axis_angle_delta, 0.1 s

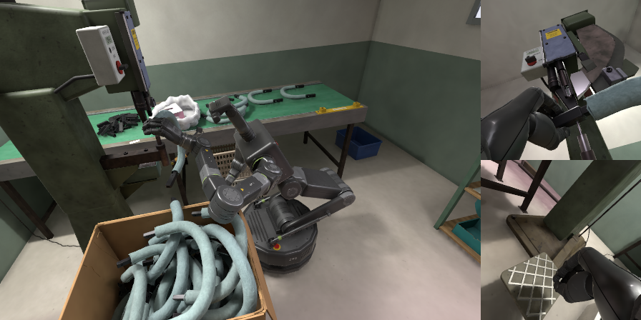R 506 -126 194, 17 7 -98, 90 39 18, 0, tips 14 42 123, 22 51 125, 4 50 125, -12 51 122, -27 53 110. L 602 78 1097, 93 -36 -7, -13 -13 -98, 15, tips 15 -30 124, 19 -59 126, 3 -61 125, -12 -63 121, -28 -56 110. Base. Camera 403 978 1494, -15 -81 -57, -97 22 -7

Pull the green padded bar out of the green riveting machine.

right position: -0.1 0.0 0.8; thumb: 0.0 0.2 0.0; index: 0.0 -0.2 -0.1; middle: 0.0 0.0 0.0; ring: 0.0 0.0 0.0; little: 0.0 0.1 0.0
left position: -0.9 0.1 0.8; rotation: -0.89 0.45 0.00 0.6; gripper: 0.0; thumb: 0.9 -4.4 -2.4; index: 0.1 2.4 -1.1; middle: 0.1 1.5 -0.7; ring: 0.1 0.6 -0.2; little: 0.0 -0.1 0.0
base: 0.0 0.0 0.0
